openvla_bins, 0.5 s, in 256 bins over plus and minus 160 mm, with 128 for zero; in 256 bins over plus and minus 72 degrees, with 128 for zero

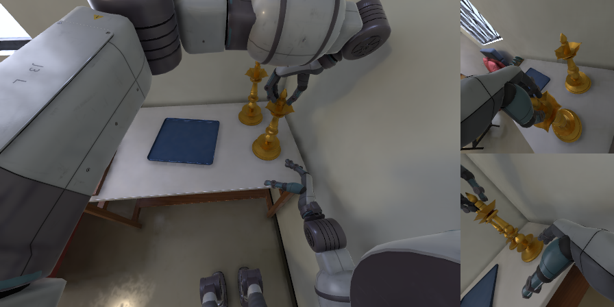R 201 79 627, -66 -35 67, 73 -52 45, 119, tips 21 -14 152, 30 130 154, 6 130 155. L 190 -200 558, -1 57 82, 89 38 -26, 32, tips 22 -31 153, 34 -84 154, 9 -84 154. Camera 651, 0 -57 -82

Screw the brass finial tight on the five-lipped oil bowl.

128 128 128 128 128 128 255 128 128 128 128 128 128 128 128 128 129 128 128 128 129 129 55 128 126 128 128 130 128 128 132 128
